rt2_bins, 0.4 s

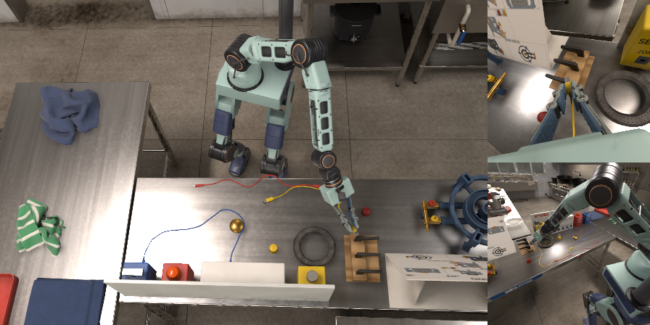R 489 552 105, 43 53 -73, 77 -64 -1, 14. Base. Camera 1092 478 1758, -39 -20 -90, -32 94 -7

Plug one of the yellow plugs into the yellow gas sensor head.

0 190 67 127 129 127 63 255 128 128 128
